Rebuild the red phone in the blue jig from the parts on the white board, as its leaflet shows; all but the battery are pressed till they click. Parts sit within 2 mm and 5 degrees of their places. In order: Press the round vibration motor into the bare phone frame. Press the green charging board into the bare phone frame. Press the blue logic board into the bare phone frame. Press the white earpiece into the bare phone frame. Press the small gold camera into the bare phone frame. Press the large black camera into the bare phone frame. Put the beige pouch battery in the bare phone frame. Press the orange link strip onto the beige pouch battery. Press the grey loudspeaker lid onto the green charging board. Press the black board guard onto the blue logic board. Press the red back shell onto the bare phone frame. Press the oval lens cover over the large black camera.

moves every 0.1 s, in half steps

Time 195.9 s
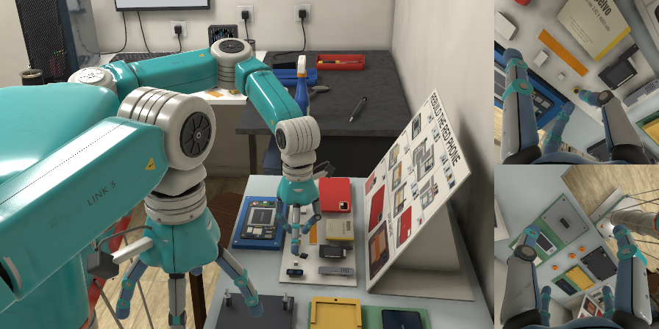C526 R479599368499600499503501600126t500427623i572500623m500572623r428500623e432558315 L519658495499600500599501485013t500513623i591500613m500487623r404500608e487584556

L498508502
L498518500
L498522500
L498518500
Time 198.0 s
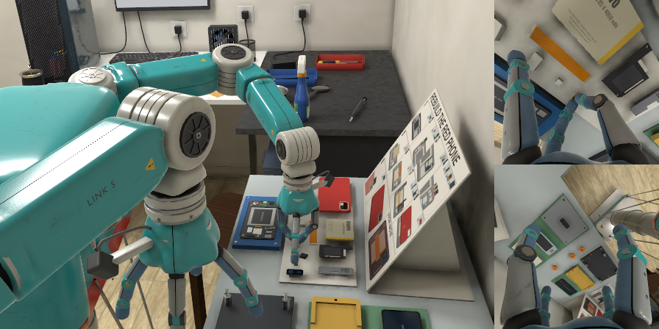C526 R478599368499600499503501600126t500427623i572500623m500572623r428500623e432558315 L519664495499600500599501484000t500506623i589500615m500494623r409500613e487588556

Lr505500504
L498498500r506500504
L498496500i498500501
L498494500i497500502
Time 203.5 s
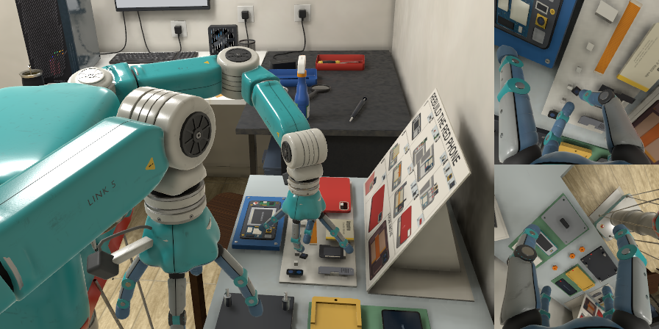C526 R478599369499600499503501600126t500427623i572500623m500572623r428500623e432558315 L521660485499600500547500588015t500514623i595500610m500486623r404500608e491587547

hold
hold
L498506500
L500516500
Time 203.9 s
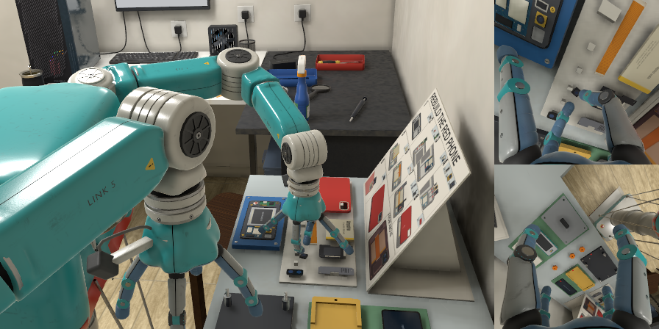C526 R478599369499600499503501600126t500427623i572500623m500572623r428500623e432558315 L521662485499600500547501588015t500514623i595500610m500486623r404500608e491588547

L500520500
L500518500502502498500
L498514500
L498508500500500500500
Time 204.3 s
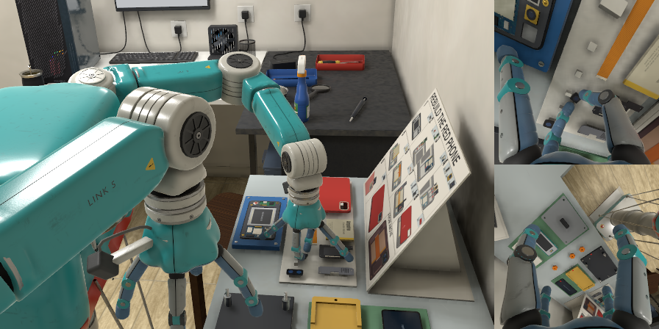C526 R478599369499600499503501600126t500427623i572500623m500572623r428500623e432558315 L521666485500600501548499588015t500514623i595500610m500486623r404500608e491590546

hold
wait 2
Lt500495500m500505500
hold
Lt500495500m500505500
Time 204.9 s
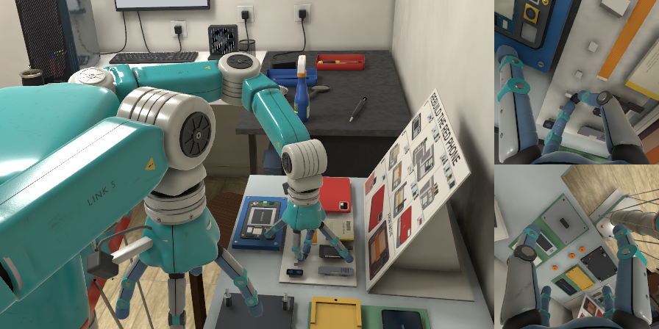C526 R478599369499600499503501600126t500427623i572500623m500572623r428500623e432558315 L521666485499600500548500588010t500511623i595500610m500488624r404500608e491590546

Lt500498500
L498500500t500497498i501500499m500506497r501500501
Lt500495497i498500501m500508495r505500504
Lt500494497i497500503m500509495
Li497500503r505500504
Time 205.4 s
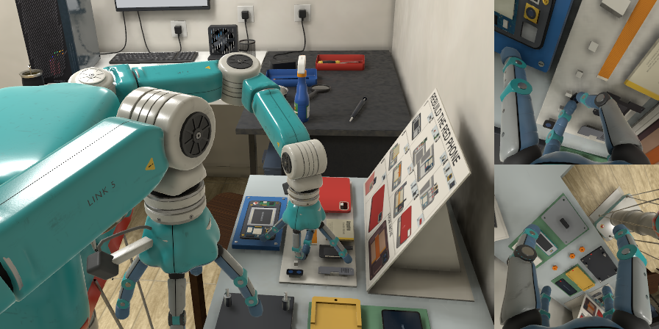C526 R478599369499600499503501600126t500427623i572500623m500572623r428500623e432558315 L521666485499600500548500588003t500508622i592500613m500492622r407500611e491590546

Li498500502r505500504
Lr505500504
Lr506500504
hold
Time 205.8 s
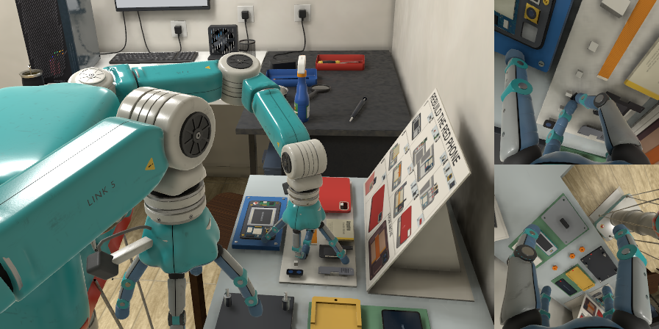C526 R478599369499600499503501600126t500427623i572500623m500572623r428500623e432558315 L521666485499600500548500588002t500507622i589500614m500492622r412500615e491590546

L500498500
L500496500i499500500r503500502
L500492500
L498486500i498500501
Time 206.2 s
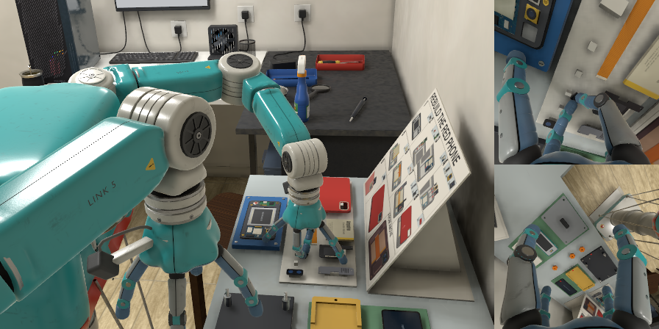C526 R479599369499600499503501600126t500427623i572500623m500572623r428500623e432558315 L521665485499600501548500588002t500507622i588500615m500492622r417500618e491590546

L498482500i495500503
L498478502500510500500
L496474502500526500500
L489470509500542500500
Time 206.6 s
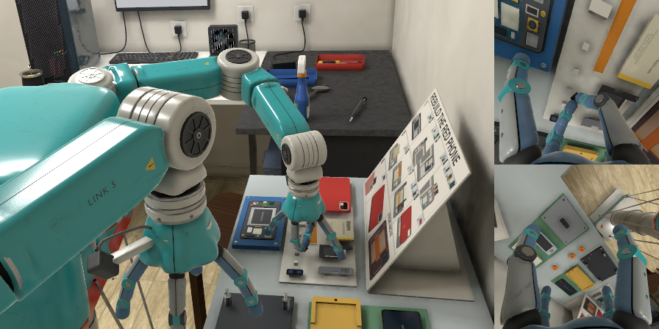C526 R479599369499600499503501600126t500427623i572500623m500572623r428500623e432558315 L521661485499600500558500581002t500507622i584500618m500492622r417500618e491588547

L479466517500552500500
L468470528500558500500
L457478539500562500500
L451488545500564500500e475482550
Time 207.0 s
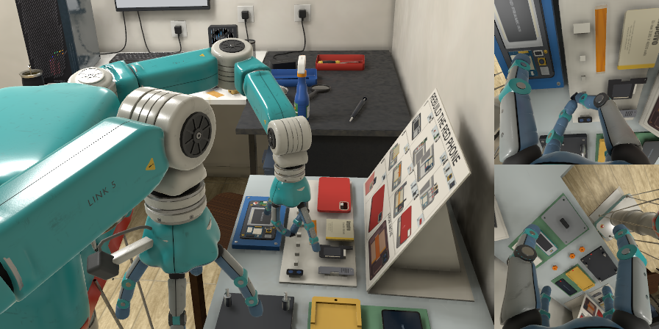C526 R479599369499600499503501600126t500427623i572500623m500572623r428500623e432558315 L513656492499600500587500548002t500507622i583500618m500492622r417500618e488584555

L451496547500564500500
L455504543500564500500
L458512537500560502500
L470516526500554502500
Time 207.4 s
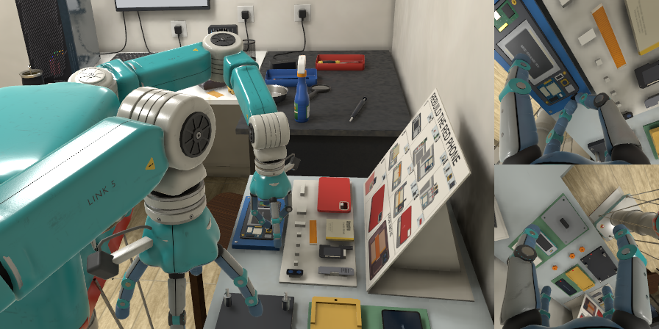C526 R478599369499600499503501600126t500427623i572500623m500572623r428500623e432558315 L505657501499600500600501505002t500507622i583500618m500492622r417500618e482582565

L481518515500548500500
L490514507500536500500
hold
hold
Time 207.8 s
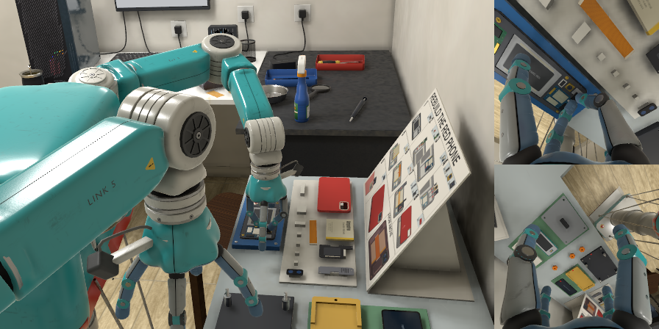C526 R478599369499600499503501600126t500427623i572500623m500572623r428500623e432558315 L503660502499600500599501484002t500507622i583500618m500492622r417500618e481584567

hold
L498506498500502500500
L498514498500504498500
L498516500
L498510500
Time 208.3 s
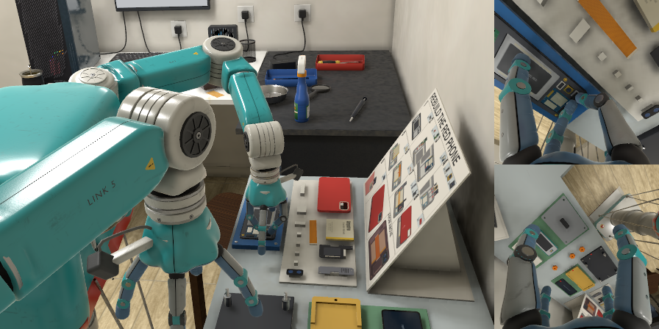C526 R479599369499600499503501600126t500427623i572500623m500572623r428500623e432558315 L503663502500600500598501483002t500507622i583500618m500492622r417500618e481585567

L500508500
L500508500
L498510500
L498514500
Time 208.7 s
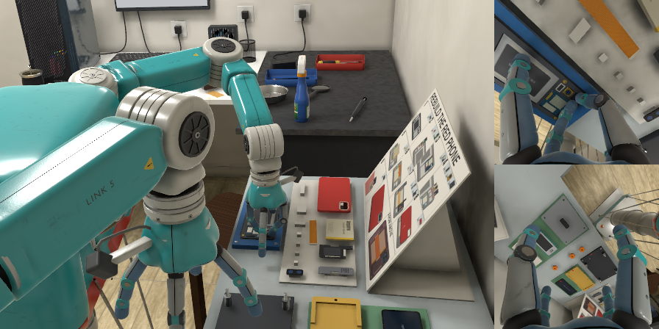C526 R478599369500600499503501600126t500427623i572500623m500572623r428500623e432558315 L503664502500600500598500483002t500507622i583500618m500492622r417500618e481586566

hold
hold
L498506500m500506498
L498500500t500500499i503500498m500503499r497500498
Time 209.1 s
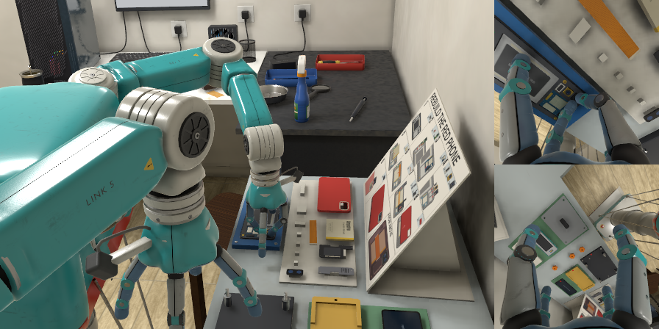C526 R478599369499600499503501600126t500427623i572500623m500572623r428500623e432558315 L503664502500600500598500483002t500507622i583500618m500492622r417500618e481586566

L498496500t500504500i509500494m500498500r491500494
L498490500t500507501i511500493m500494501r489500492
L498482500t500507502i509500493m500493501r490500492
L498476500i506500495m500495501r493500494e500482498
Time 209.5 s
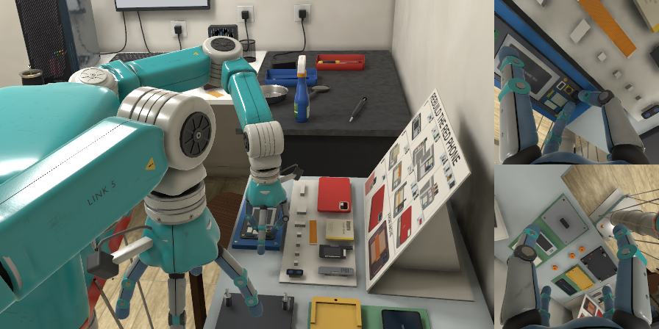C526 R478599369499600499503501600126t500427623i572500623m500572623r428500623e432558315 L503662502500600500598501483013t500513623i593500611m500487623r407500611e481585567

L498476500
L500478500
L498486500
hold
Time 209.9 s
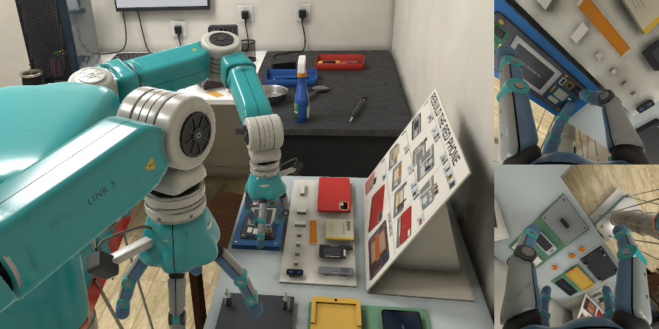C526 R478599369499600499503501600126t500427623i572500623m500572623r428500623e432558315 L503659502500600500598500483015t500515623i595500610m500486623r404500608e481582567

hold
hold
L508488499t500508500m500491500
L518480501t500516500m500483500
L534478504t500521499m500479500
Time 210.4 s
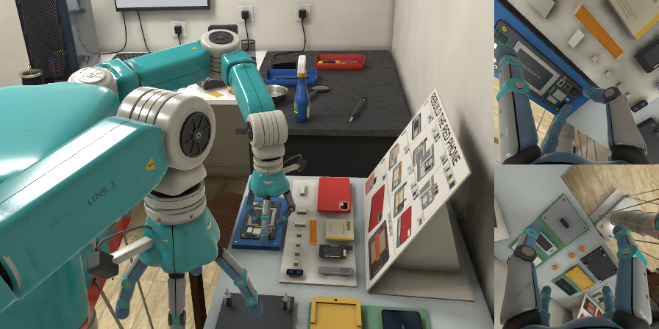C526 R478599369499600499503501600126t500427623i572500623m500572623r428500623e432558315 L506656502500600500598500483035t500525624i595500609m500477623r404500608e481582567

L548482505
L563486506t500508500m500490500
L569492505
L573494505500498500500
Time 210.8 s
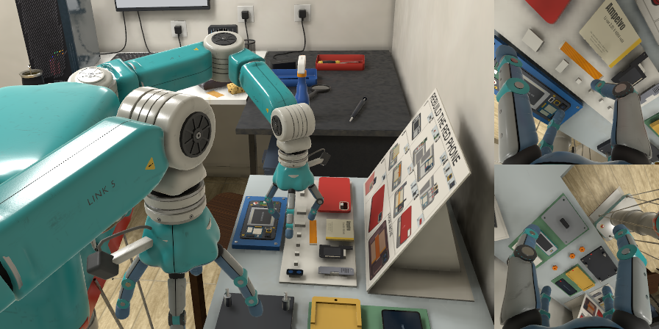C526 R478599369499600499503501600126t500427623i572500623m500572623r428500623e432558315 L519654503499600500599501483059t500536623i595500609m500464623r404500608e483582563

L573496505
L573498505
L569502505
L563506506
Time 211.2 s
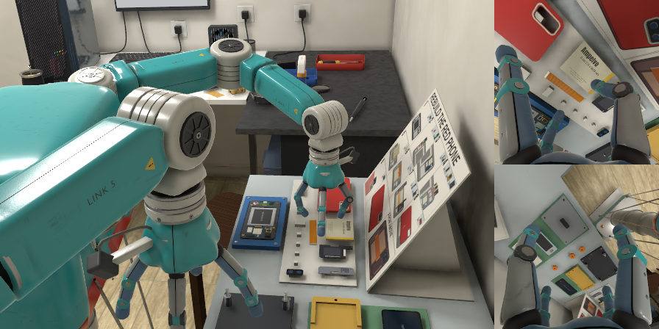C526 R478599369499600499503501600126t500427623i572500623m500572623r428500623e432558315 L535655504499600500599501484060t500536623i595500609m500463623r404500608e487584557

L554510504502498498500
L538512503
L522514503500498500500
L510508501
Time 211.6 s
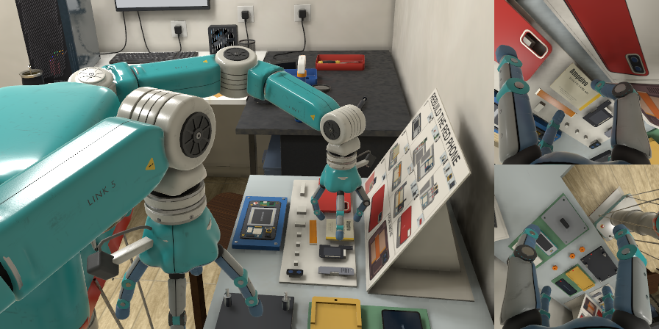C526 R479599369499600499503501600126t500427623i572500623m500572623r428500623e432558315 L542658505499600501599501485060t500536623i595500609m500463623r404500608e490588551

hold
hold
hold
L498508502
L498518500
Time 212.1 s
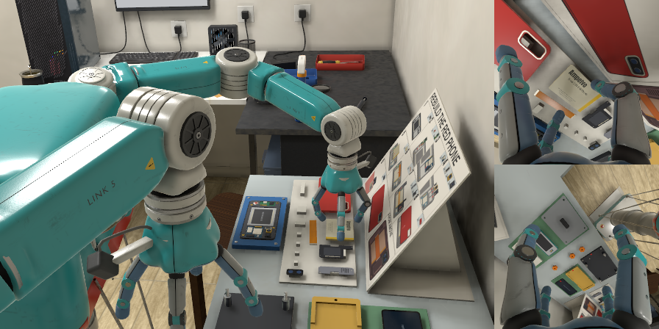C526 R478599369499600499503501600126t500427623i572500623m500572623r428500623e432558315 L543658505499600500599501485060t500536623i595500609m500463623r404500608e490588550

L498520500
L500516500
L498514500
L498510500
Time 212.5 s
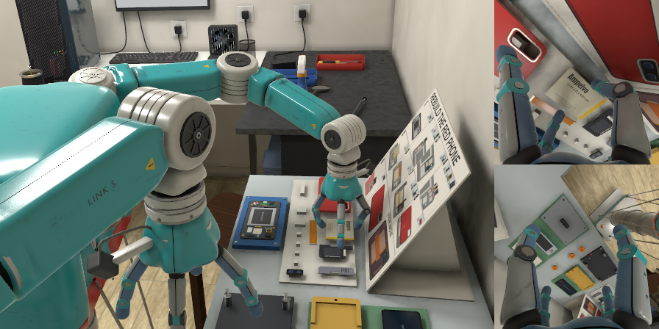C526 R479599369499600499503501600126t500427623i572500623m500572623r428500623e432558315 L543663505499600501599501485060t500536623i595500609m500463623r404500608e490591550

hold
hold
hold
Lt500491500m500508500
Lt500487500m500512500
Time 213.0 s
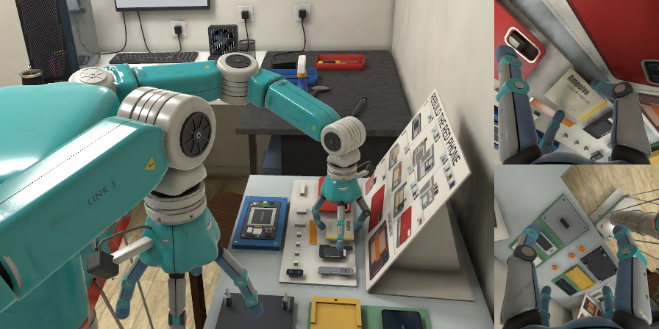C526 R478599369499600499503501600126t500427623i572500623m500572623r428500623e432558315 L543664505499600501599501485059t500536623i595500609m500464623r404500608e490591550

Lm500512500
Lt500498499i501500499m500503499r501500501
Lt500493497i498500501m500511496r504500504
Li496500504r505500504
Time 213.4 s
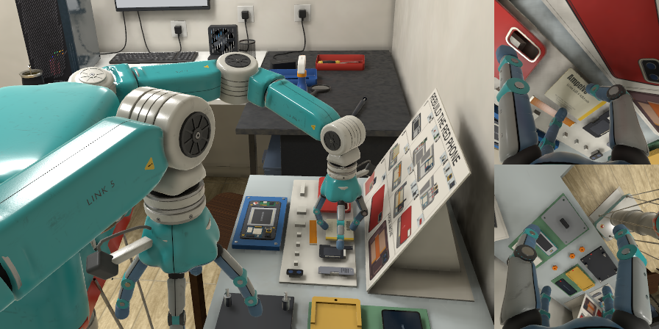C526 R478599369499600499503501600126t500427623i572500623m500572623r428500623e432558315 L543663505499600500599501485045t500527623i594500610m500470623r404500609e490591550

Li495500504r505500504
Li496500503m500511497r505500504
Li497500502r505500504
Li496500503r506500504
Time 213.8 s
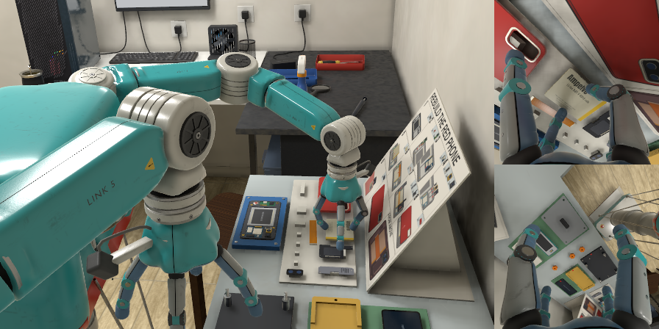C526 R478599369499600499503501600126t500427623i572500623m500572623r428500623e432558315 L543663505499600500599501485044t500527623i589500615m500470623r410500614e490591550

Li496500503r506500504
hold
L498498500i499500501r504500502
L498496500
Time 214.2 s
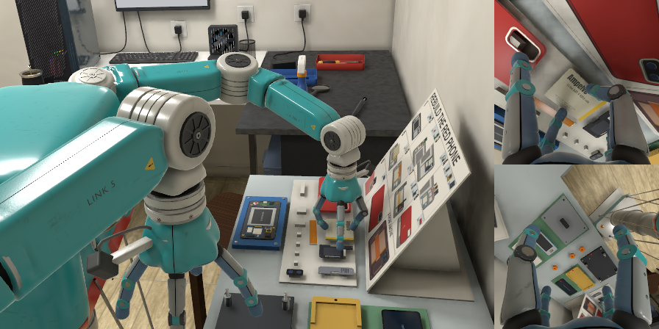C526 R478599369499600499503501600126t500427623i572500623m500572623r428500623e432558315 L542663505499600501599501485044t500527623i586500617m500470623r417500618e490591550

L498492500i501500499r503500502
L500486500r503500502
L500480500
L490474505
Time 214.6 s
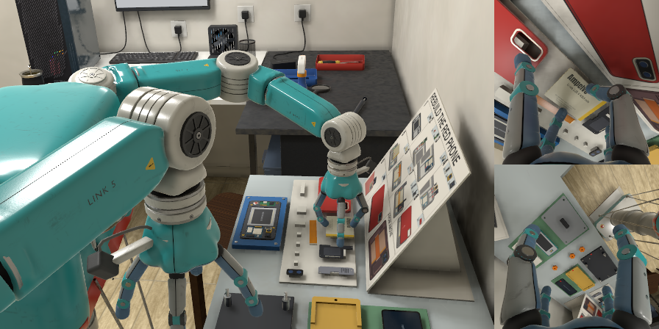C526 R479599369499600499503501600126t500427623i572500623m500572623r428500623e432558315 L542661505499600501599501485044t500527623i583500619m500470623r420500620e490590550

L475464510
L449462521
L418468534e463460573
L397480543e449462582
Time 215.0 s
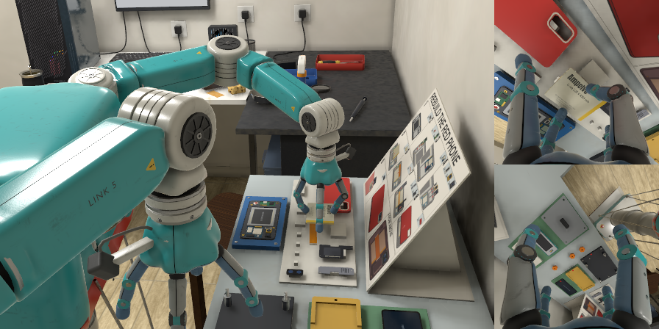C526 R479599369499600499503501600126t500427623i572500623m500572623r428500623e432558315 L530655510500600501599500485044t500527623i583500619m500470623r420500620e485584560

L391490543500500500500e445476578
L391500543
L393510543
L408520538
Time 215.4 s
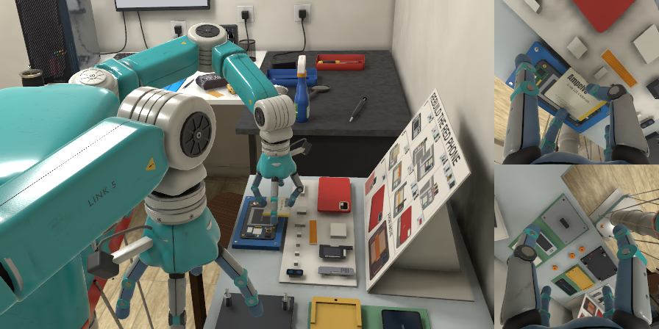C526 R478599369499600499503501600126t500427623i572500623m500572623r428500623e432559315 L507656520500600501599500485044t500527623i583500619m500470623r420500620e473580577

L436528526
L465526514
L486512505
hold
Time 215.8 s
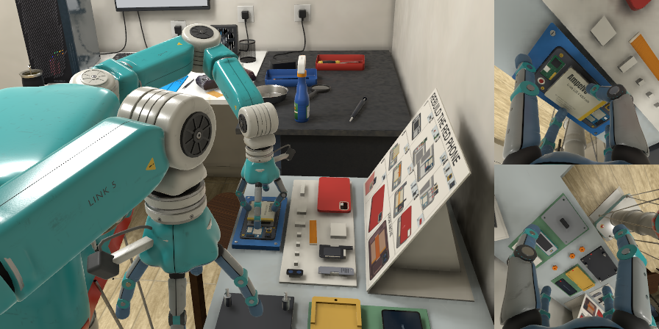C526 R479599369499600499503501600126t500427623i572500623m500572623r428500623e432559315 L500660523499600501599501485044t500527623i583500619m500470623r420500620e468581581

hold
L498504500
L498508500
L496510502500500502500
L496508502
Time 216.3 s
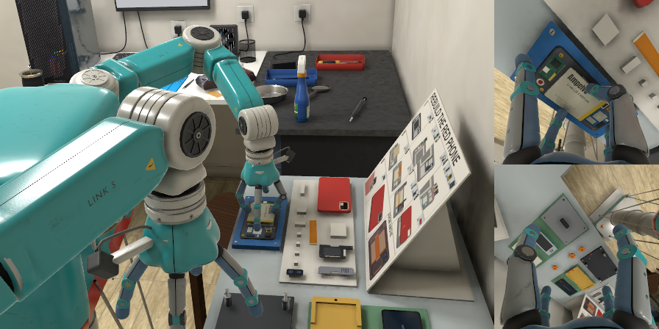C526 R478599369499600499503501600126t500427623i572500623m500572623r428500623e432559315 L500662523499600501599501485044t500527623i583500619m500470623r420500620e468582581

L498508500
L500504498
L500502498
hold
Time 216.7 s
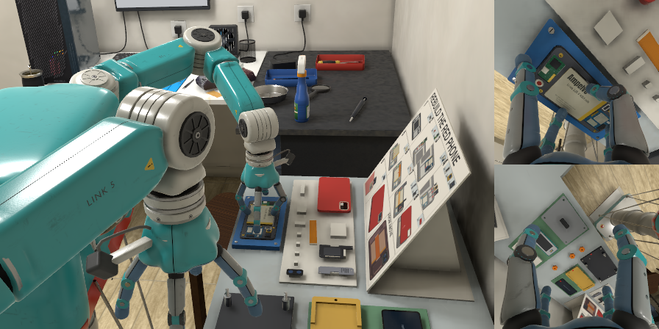C526 R478599369499600499503501600126t500427623i572500623m500572623r428500623e432559315 L500663523499600501599502485044t500528623i583500619m500470623r420500620e469583581

L500502498
L502502498
hold
L498502500
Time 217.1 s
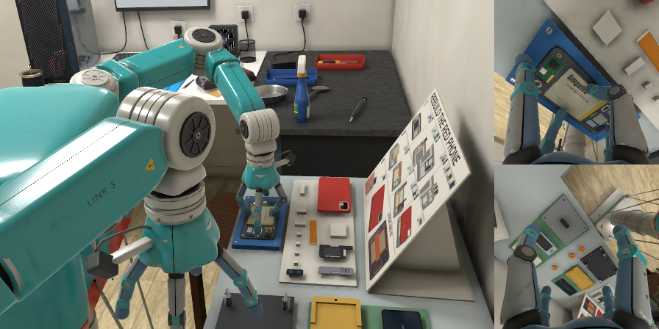C526 R478599369499600499503501600126t500427623i572500623m500572623r428500623e432559315 L500663522498600501599502485044t500527623i583500619m500469623r420500620e469583581

hold
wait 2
Lt500495498i502500498m500509497r498500499
Lt500500499i509500493m500504499r492500495
Lt500506500i508500494m500497500r486500491
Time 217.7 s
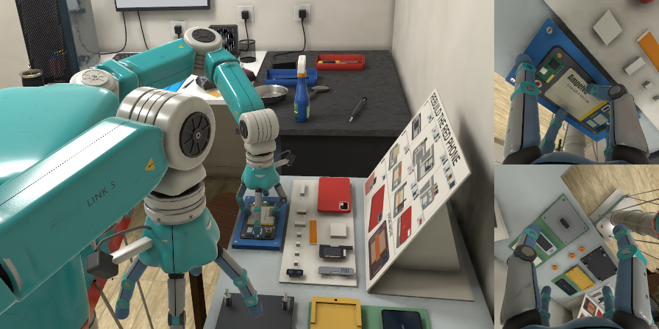C526 R478599369499600499503501600126t500427623i572500623m500572623r428500623e432559315 L500663522499600501599501485045t500528623i584500618m500470623r417500618e469583581

Lt500508500i514500489m500495500r487500490
Lt500508501m500494500r491500493
Lt500507501m500494500r494500495
Lm500495501
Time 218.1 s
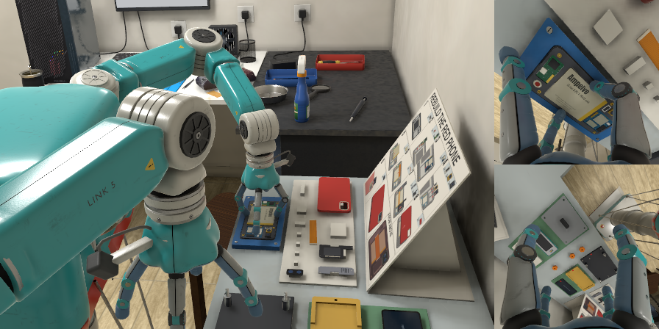C526 R478599369499600499503501600126t500427623i572500623m500572623r428500623e432559315 L500664522499600501599501485056t500535623i594500611m500465623r405500609e469583581

Lt500504501
L500492502
L498480502t500499500
L498472500m500499500
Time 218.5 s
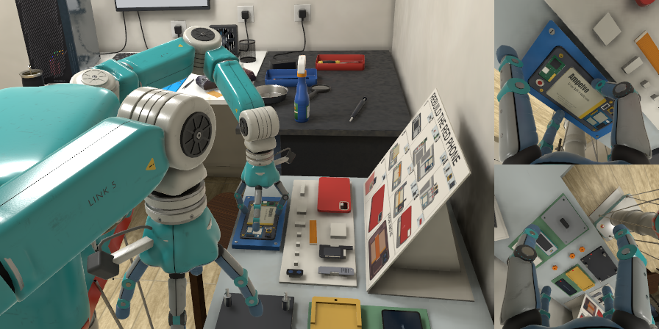C526 R479599369499600499503501600126t500427623i572500623m500572623r428500623e432559315 L500661523499600501599502485061t500537624i595500610m500463624r404500608e468582581

L498474500m500501500
L498482500t500499500
L500490500m500502500
hold
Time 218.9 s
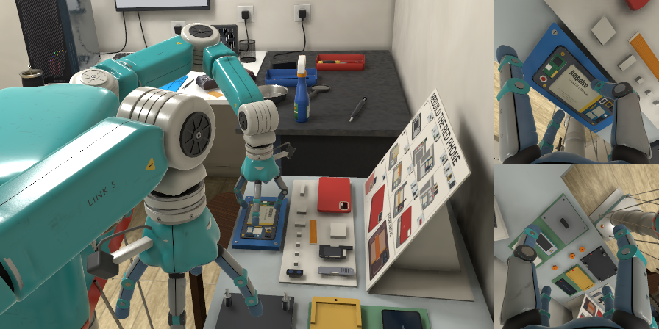C526 R478599369499600499503501600126t500427623i572500623m500572623r428500623e432559315 L500659523499600501599502485059t500536623i595500610m500464624r404500608e468581581

hold
hold
L504490498500518500500t500508500m500492500
L512482493500538500500t500516500m500484500e509486489
L523482486500550502500t500519500m500480500e519492483
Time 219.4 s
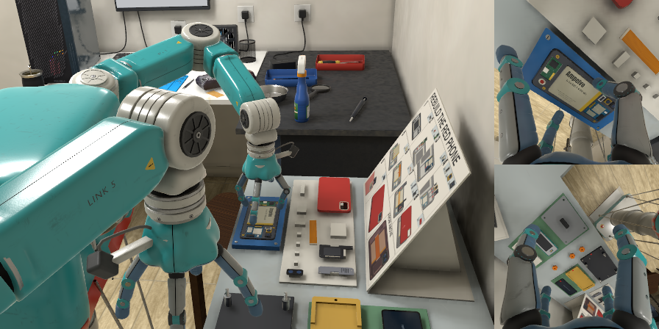C526 R478599369499600499503501600126t500427623i572500623m500572623r428500623e432559315 L501657522499600501596502472071t500543624i595500610m500459624r404500608e468579581

L535486480500556502500m500485499e526500476
L544490475498562502500m500492499
L552492472498566502500
L556494470498568502500
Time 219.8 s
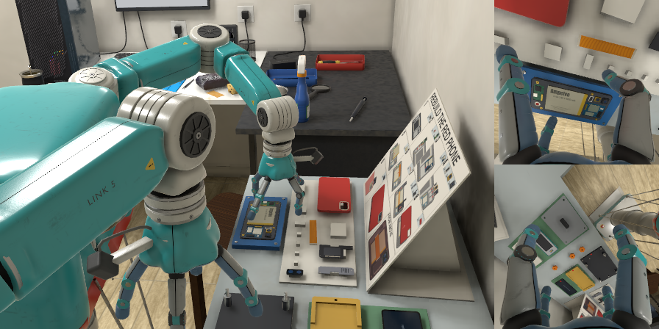C526 R478599369499600499503501600126t500427623i572500623m500572623r428500623e432558315 L509655518497600501578503438097t500556624i595500610m500445623r404500608e475580574

L556496470498570500500
L554502470498568500500
L552506470498566502500
L544512475498564502500
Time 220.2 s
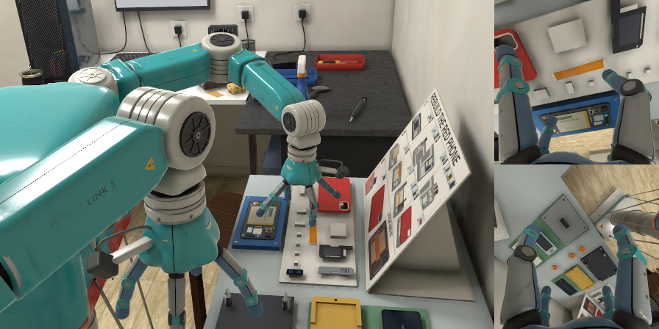C526 R478599369499600499503501600126t500427623i572500623m500572623r428500623e432558315 L523656510495600501533502406098t500556624i595500609m500444623r404500608e482584565

L535516480498560500500
L521518489498554500500
L510516493498546500500
L504510498498526500500
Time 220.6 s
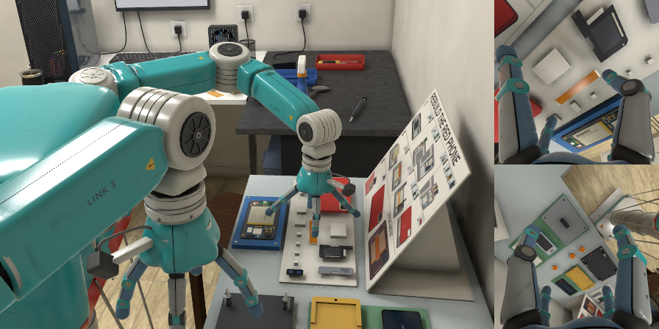C526 R478599369499600499503501600126t500427623i572500623m500572623r428500623e432558315 L528660507494600501493501400098t500556624i595500609m500444623r404500608e486588559

hold
L498498500500502500500
hold
hold
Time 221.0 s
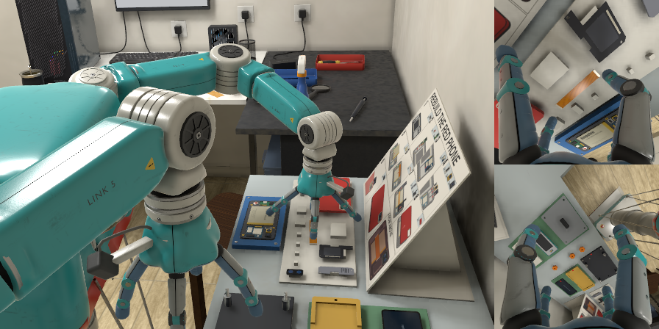C526 R478599369499600499503501600126t500427623i572500623m500572623r428500623e432558315 L528661507494600501489500401098t500556624i595500609m500444623r404500608e486588559

L498506502
L498516502
L498520500
L498518500
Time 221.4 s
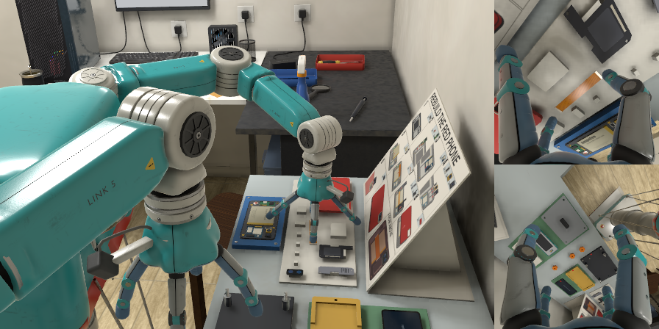C526 R478599369499600499503501600126t500427623i572500623m500572623r428500623e432558315 L528664508494600501489501401098t500556624i595500609m500444623r404500608e486590559

L498514500
L498510500
hold
hold
